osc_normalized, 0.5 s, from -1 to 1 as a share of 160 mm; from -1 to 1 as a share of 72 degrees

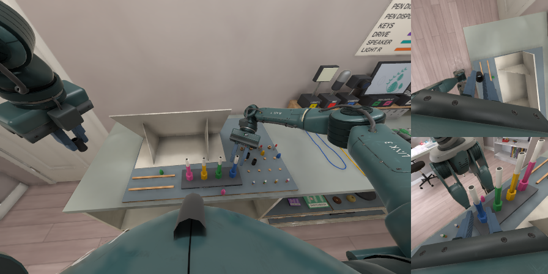R 413 -154 102, -72 42 -55, 50 86 0, 29. L 344 271 328, 11 23 -97, 91 -42 0, 16. Base. Head -4 46. Camera 110 -6 558, 70 -5 -71, -8 -100 0

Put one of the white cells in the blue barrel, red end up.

[0.291, -0.192, 0.036, -0.135, -0.240, 0.000, 0.64, 0.000, 0.000, 0.000, 0.000, 0.000, 0.000, 1.00, 0.000, 0.000, 0.000, 0.000, 0.000]
